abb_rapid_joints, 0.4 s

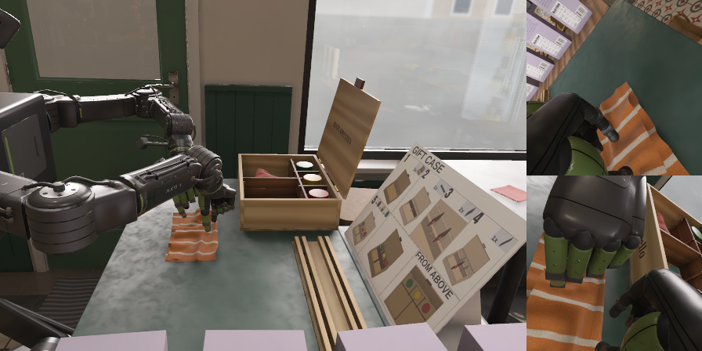R joints 89 30 -89 85 104 -55 -23, 525 -30 859, -3 1 -100, 30 95 1, 18, tips 15 24 124, 15 70 125, 6 44 74, -10 40 66, -22 39 59. L joints 89 39 -90 106 97 -51 -29, 453 31 864, 19 -2 -98, 1 100 -2, 18, tips 15 -24 124, 15 -70 125, 6 -43 74, -10 -40 66, -22 -39 59. Torso joints 304. Base. Camera 573 -899 1347, 8 92 -38, 100 -7 4
T_ROB_R: MoveAbsJ [88.7,30.4,-89.4,84.6,104.1,-55.3,-22.7], vmax, fine, tool0;
T_ROB_R: g_MoveTo 18.0;
T_ROB_R: Set_thumb [15.1,23.7,124.0];
T_ROB_R: Set_index [15.4,69.7,125.3];
T_ROB_R: Set_middle [6.4,43.7,74.2];
T_ROB_R: Set_ring [-9.6,40.0,66.3];
T_ROB_R: Set_little [-21.7,39.2,59.3];
T_ROB_L: MoveAbsJ [89.4,38.7,-89.9,106.3,97.0,-51.2,-29.5], vmax, fine, tool0;
T_ROB_L: g_MoveTo 18.0;
T_ROB_L: Set_thumb [14.7,-23.7,124.2];
T_ROB_L: Set_index [15.4,-70.0,125.2];
T_ROB_L: Set_middle [6.5,-43.3,74.1];
T_ROB_L: Set_ring [-9.8,-39.8,66.3];
T_ROB_L: Set_little [-21.5,-38.5,59.2];
Set_torso [303.6];
Set_base [0.0,0.0,0.0];

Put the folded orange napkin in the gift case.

T_ROB_R: MoveAbsJ [84.7,25.1,-87.1,79.1,106.3,-57.6,-38.1], vmax, fine, tool0;
T_ROB_R: g_MoveTo 18.3;
T_ROB_R: Set_thumb [15.2,23.4,124.0];
T_ROB_R: Set_index [15.3,69.9,125.3];
T_ROB_R: Set_middle [6.3,43.6,74.3];
T_ROB_R: Set_ring [-9.6,40.8,65.9];
T_ROB_R: Set_little [-21.4,39.2,59.1];
T_ROB_L: MoveAbsJ [88.5,35.7,-94.2,112.1,77.4,-45.9,-9.6], vmax, fine, tool0;
T_ROB_L: g_MoveTo 18.3;
T_ROB_L: Set_thumb [14.8,-23.4,124.2];
T_ROB_L: Set_index [15.3,-70.1,125.2];
T_ROB_L: Set_middle [6.4,-43.2,74.3];
T_ROB_L: Set_ring [-9.9,-39.9,66.5];
T_ROB_L: Set_little [-21.0,-38.7,59.4];
Set_base [0.2,0.0,0.0];
